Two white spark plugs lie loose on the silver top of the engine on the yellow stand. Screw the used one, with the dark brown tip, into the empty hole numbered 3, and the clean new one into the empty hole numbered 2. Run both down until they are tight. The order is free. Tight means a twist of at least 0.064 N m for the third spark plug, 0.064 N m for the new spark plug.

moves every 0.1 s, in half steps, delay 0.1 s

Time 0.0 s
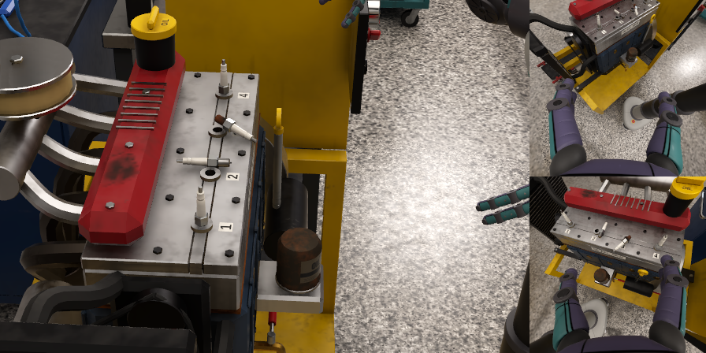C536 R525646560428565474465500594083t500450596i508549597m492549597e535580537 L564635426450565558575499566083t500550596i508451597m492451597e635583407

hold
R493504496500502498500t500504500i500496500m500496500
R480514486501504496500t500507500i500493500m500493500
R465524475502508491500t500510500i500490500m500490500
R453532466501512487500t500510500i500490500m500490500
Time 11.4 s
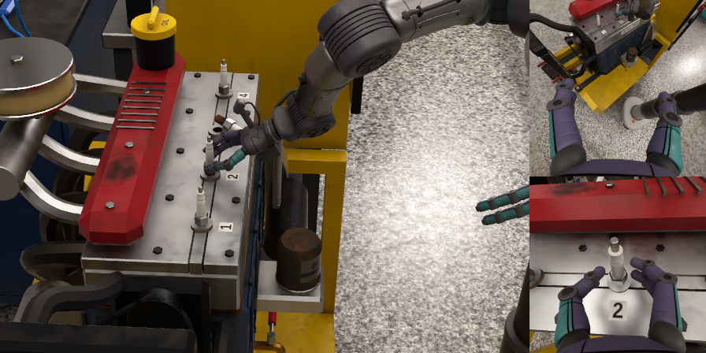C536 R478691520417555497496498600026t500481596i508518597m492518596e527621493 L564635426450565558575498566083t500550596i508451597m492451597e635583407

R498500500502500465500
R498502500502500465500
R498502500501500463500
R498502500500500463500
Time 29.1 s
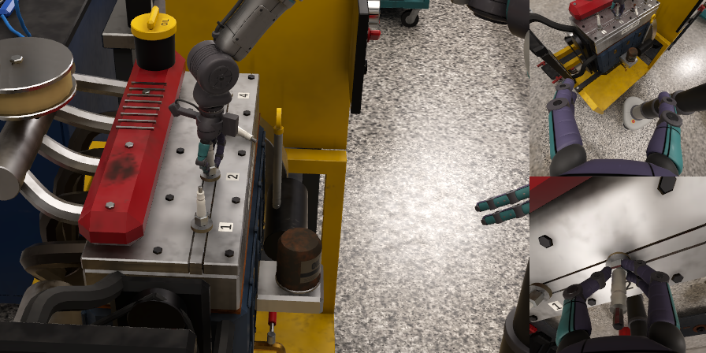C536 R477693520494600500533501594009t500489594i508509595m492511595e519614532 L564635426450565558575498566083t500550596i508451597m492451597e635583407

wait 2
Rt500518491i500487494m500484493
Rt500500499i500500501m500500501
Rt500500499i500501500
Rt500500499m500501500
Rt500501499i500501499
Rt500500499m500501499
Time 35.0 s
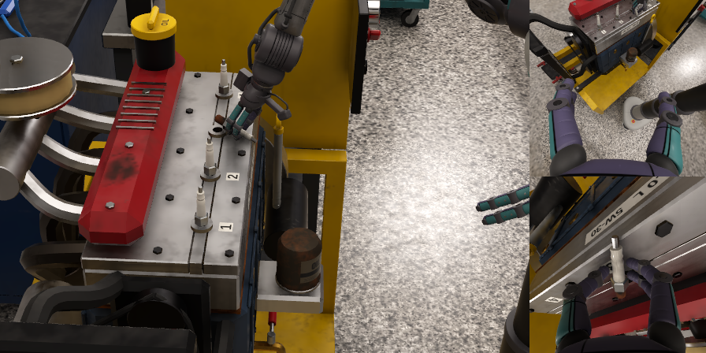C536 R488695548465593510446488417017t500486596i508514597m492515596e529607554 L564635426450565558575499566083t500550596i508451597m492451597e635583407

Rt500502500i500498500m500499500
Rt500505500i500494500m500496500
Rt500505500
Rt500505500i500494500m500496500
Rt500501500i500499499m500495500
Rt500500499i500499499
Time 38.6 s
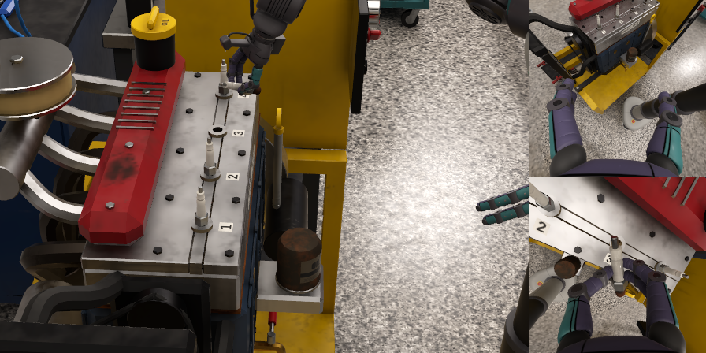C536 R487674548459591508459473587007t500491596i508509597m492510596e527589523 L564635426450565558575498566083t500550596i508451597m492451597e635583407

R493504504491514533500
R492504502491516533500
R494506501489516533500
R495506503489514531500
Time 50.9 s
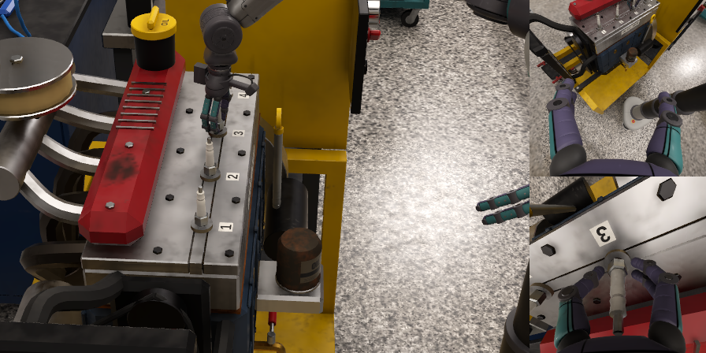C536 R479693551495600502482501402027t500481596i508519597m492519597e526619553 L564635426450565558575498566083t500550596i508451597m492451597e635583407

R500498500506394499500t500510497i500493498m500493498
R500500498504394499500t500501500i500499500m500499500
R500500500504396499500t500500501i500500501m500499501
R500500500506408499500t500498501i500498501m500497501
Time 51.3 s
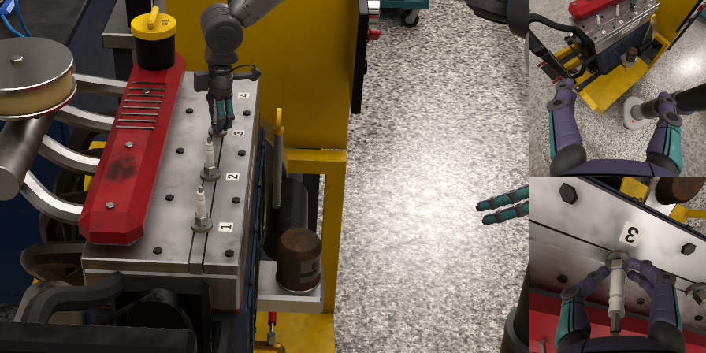C536 R478693551495600501558504419020t500484596i508516596m492516597e527619554 L564635426450565558575499566083t500550596i508451597m492451597e635583407

R500500500506426499500i500496500
R500498500502462500500i500495500m500495500
R502498500500502500500t500505499i500497499m500496499
R502500500498552500500t500517493i500489496m500487495e502502501
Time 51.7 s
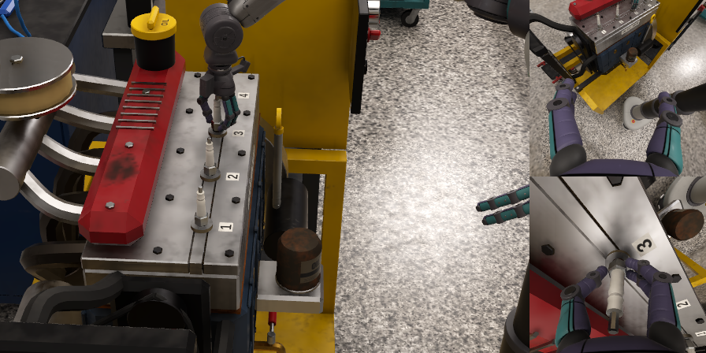C536 R479693551495600502579505439017t500484596i508513597m492513597e527620554 L564635426450565558575498566083t500550596i508451597m492451597e635583407

R500500500494590501500t500527483i500480489m500479488
R500500500494606501500t500521488i500485493m500484492
R500498500494608501500t500520489
R502498500494610501500t500520489i500485493
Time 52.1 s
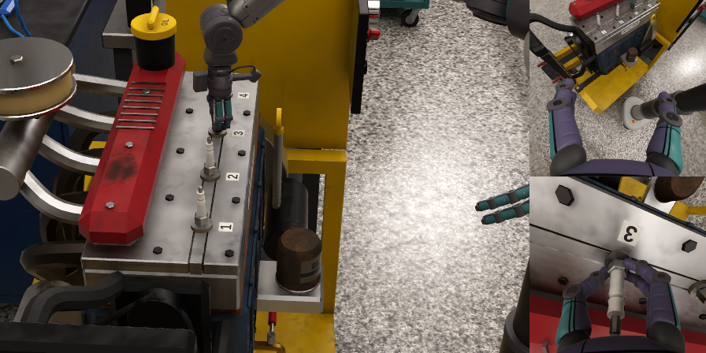C536 R478693551495600501508502400011t500488595i508511596m492510596e527619554 L564635426450565558575499566083t500550596i508451597m492451597e635584407

R502498500494610501500t500521488i500484492m500484492
R500498500494610501500t500523486i500482491m500483491e498496500
R502498500494610501500t500525484i500480490m500481490
R502498500494608501500
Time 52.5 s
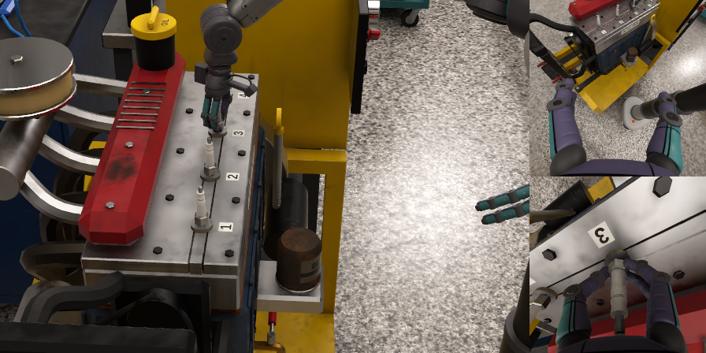C536 R479693551495600501439498421010t500489595i508511596m492510596e526619553 L564635426450565558575499566083t500550596i508451597m492451597e635583407

R500498500494608501500i500480489
R500498500494610501500t500523485
R500498498495610503500t500522486e497496497
R500498500494610501500
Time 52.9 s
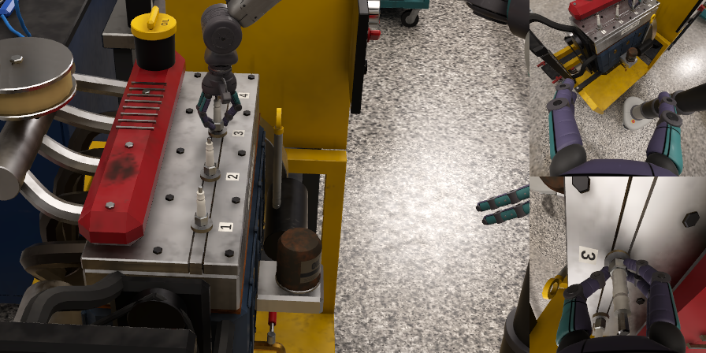C536 R479693551495600501401495491010t500489594i508511596m492510596e526617551 L564635426450565558575498566083t500550596i508451597m492451597e635583407

R500498500494608501500
R500498500496608501500t500522487i500481490m500482491
R500498500494610501500
R500498500494610501500
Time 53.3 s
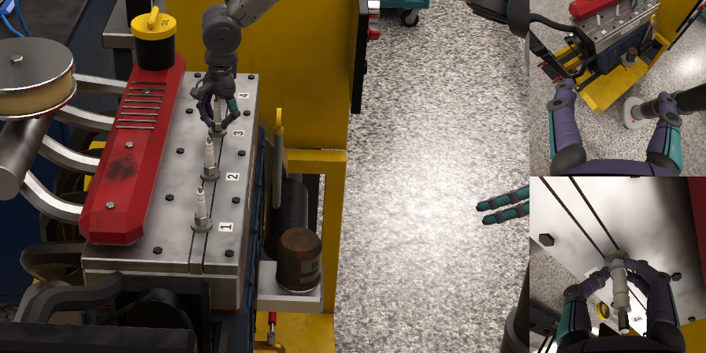C536 R479693551495600501433496574010t500489594i508511596m492510596e524616549 L564635426450565558575498566083t500550596i508451597m492451597e635583407

R500498500495610503500
R500498500495608503500e496494493
R500498500494608501500
R500498502494610501500
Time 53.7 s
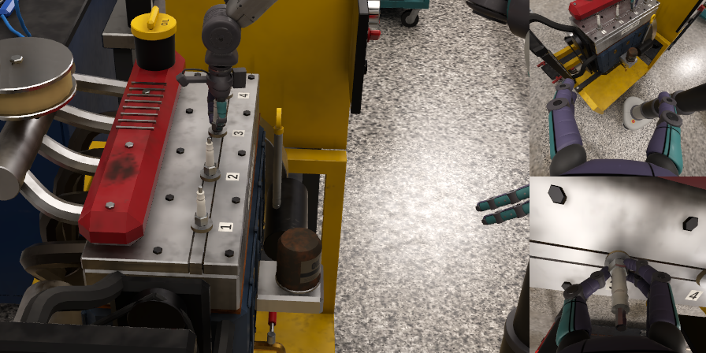C536 R479693551495600501498499600010t500489595i508511596m492510596e523615546 L564635426450565558575498566083t500550596i508451597m492451597e635583407

R500498502494610501500
R500498502494610501500
R500498502494608501500t500521487m500483491
R500498502494608501500
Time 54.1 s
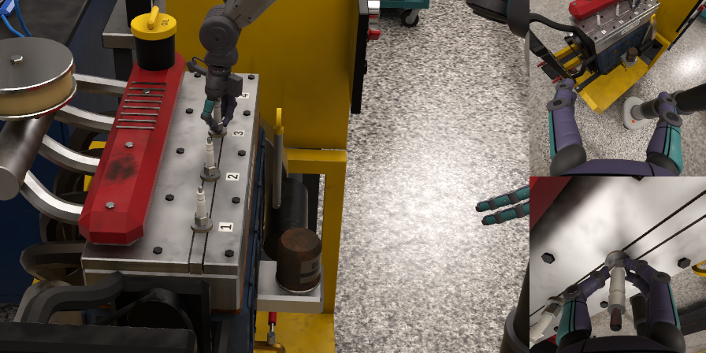C536 R478693551495600501573503569011t500488595i508511596m492510596e522614542 L564635426450565558575498566083t500550596i508451597m492451597e635583407

R500498502494606501500t500517491i500486493m500487494
R500498502496588501500t500506498i500495499m500496499
R502498501498566500500t500499500i500501500m500501500
R502498501498536500500
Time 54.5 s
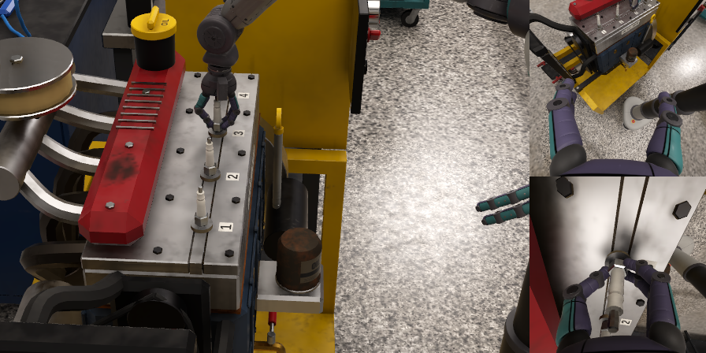C536 R478693551495600502600505506014t500486596i508512596m492511596e521614538 L564635426450565558575498566083t500550596i508451597m492451597e635583407

Ri500501500m500501500
R500498500500502500500t500500499i500501500
Rt500498500i500503500m500503500
Rt500495500i500505500m500507500
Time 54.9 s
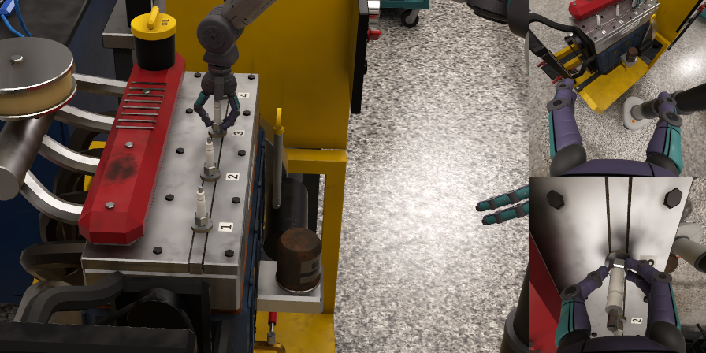C536 R478693551495600502600505504017t500485595i508513596m492512596e520613538 L564635426450565558575498566083t500550596i508451597m492451597e635583407

Ri500505500
hold
R500500500500492500500i500503500
R500500502502454500500
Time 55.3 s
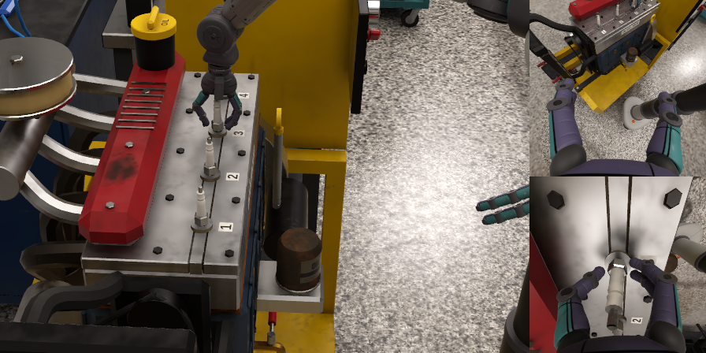C536 R478693551495600501600505506026t500480595i508518596m492518596e521613538 L564635426450565558575498566083t500550596i508451597m492451597e635583407

R502500501504414499500
R502498500506396499500
R500498500506394499500
R500500500506394499500e508504527
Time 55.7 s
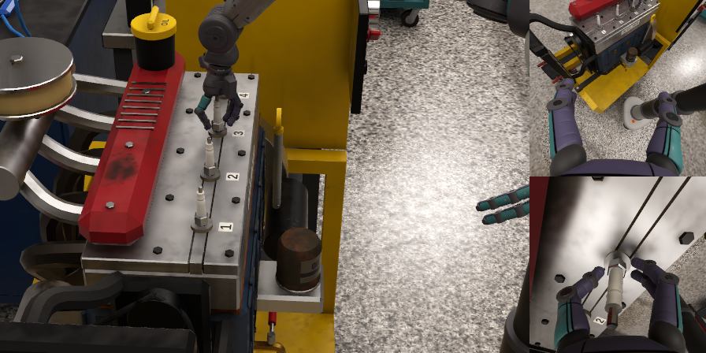C536 R479693551495600502571502570027t500480595i508519596m492519596e521613541 L564635426450565558575498566083t500550596i508451597m492451597e635583407

R500500500506392499500
R500498500504392499500
R500498500504392499500
R500500500506392499500
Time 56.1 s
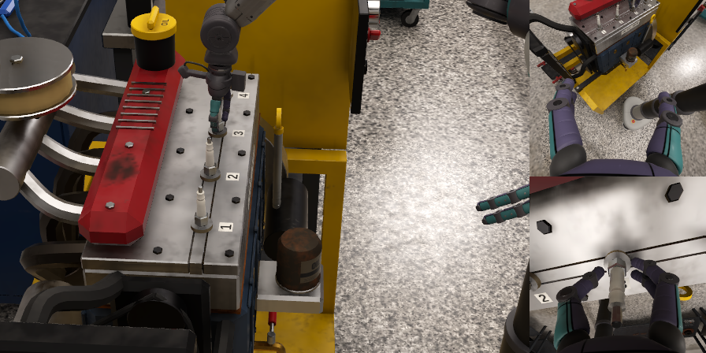C536 R478693551495600501487498599027t500480595i508519596m492519596e523614546 L564635426450565558575499566083t500550596i508451597m492451597e635583407

R500500500506394499500
R500500500506394499500
R500500500506392499500
R502500501506392499500
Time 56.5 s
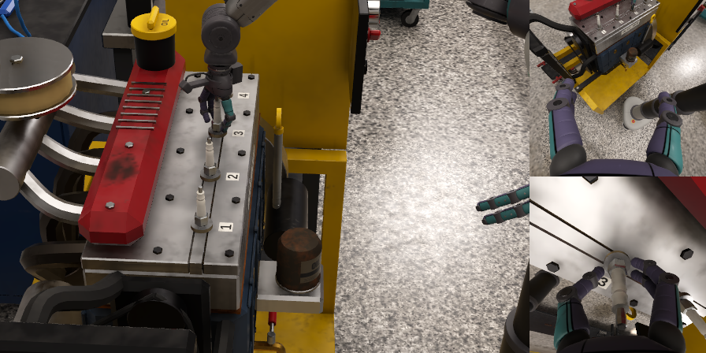C536 R478693551495600502426495567027t500480595i508519596m492519596e524616548 L564635426450565558575499566083t500550596i508451597m492451597e635583407

R502498500506392499500
R500498500506392499500
R500500500506394499500
R500500500506394499500
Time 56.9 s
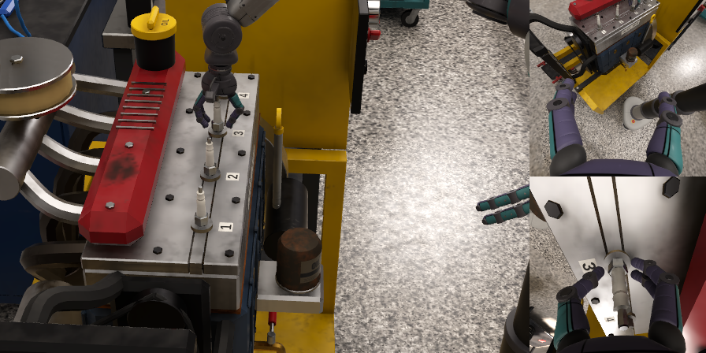C536 R479693551495600502402495482027t500480595i508519596m492519596e525617551 L564635426450565558575498566083t500550596i508451597m492451597e635583407

R500500500505392497500
R500498500505392497500
R502500501506392499500
R500500500504392499500
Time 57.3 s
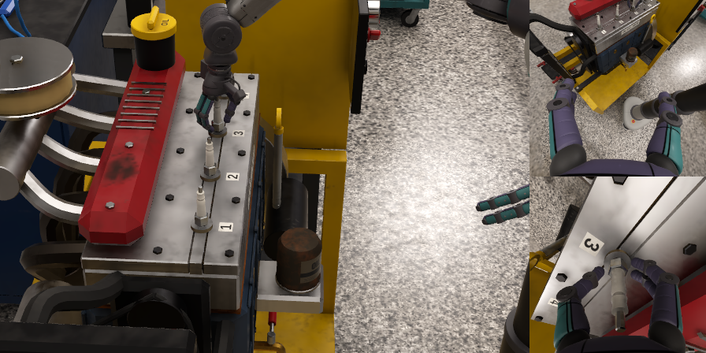C536 R479693551495600502438498422027t500480595i508519596m492519596e526618552 L564635426450565558575498566083t500550596i508451597m492451597e635583407

R500498500504392499500t500500501i500499501m500499501
R502500500506392499500t500502500i500499500m500498500
R502500500506392499500t500511497i500492498m500492498
R500500500506392499500t500501500i500499500m500499500
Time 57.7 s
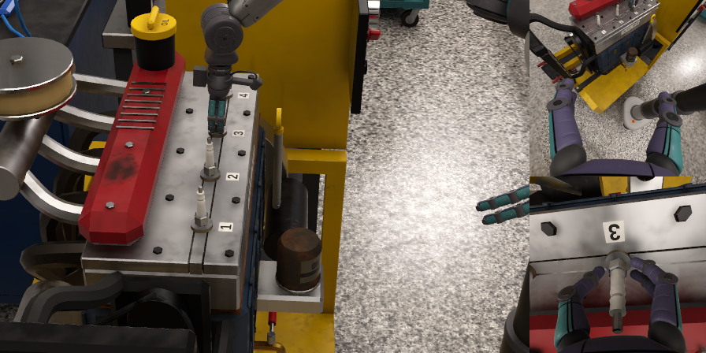C536 R479693551495600501514502401022t500483595i508517596m492516596e527619554 L564635426450565558575498566083t500550596i508451597m492451597e635583407

R500498500506396499500t500508498i500493498m500493498
R500498500506408499500t500518492i500485495m500485495
R500500500504426499500t500530480i500475488m500475487
R500500500502460500500t500531474i500475485m500474484
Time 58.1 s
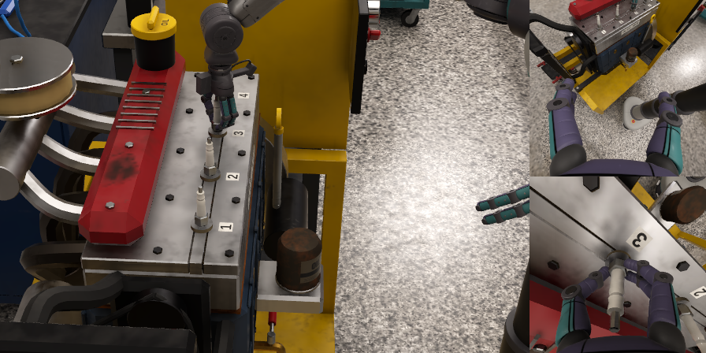C536 R478693551495600501576505435011t500488594i508511595m492511595e527619554 L564635426450565558575498566083t500550596i508451597m492451597e635583407

R502500500500502500500t500530476i500476486m500475485e505506503
R502500500498552500500t500525484i500481491m500479490
R502498500496590501500
R502498500494606501500t500527480i500478489m500476487
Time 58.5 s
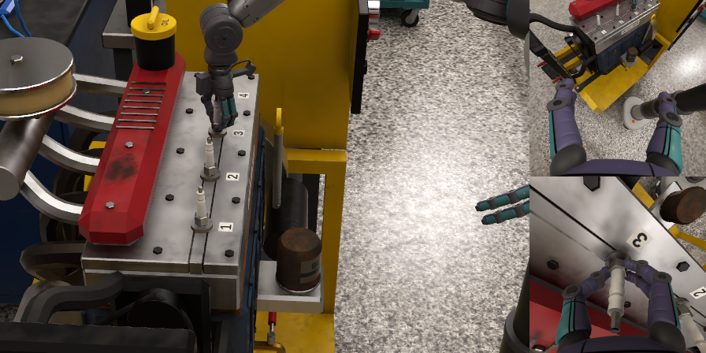C536 R478693551495600501550504413011t500488594i508511595m492511596e527620554 L564635426450565558575498566083t500550596i508451597m492451597e635584407

R500500500495610503500t500530476i500475486m500474484
R500500500495610503500t500531474i500474484m500473482
R500500500494610501500t500527481i500478488m500477487
R500498500494610501500t500523486i500481491m500481490e495496497
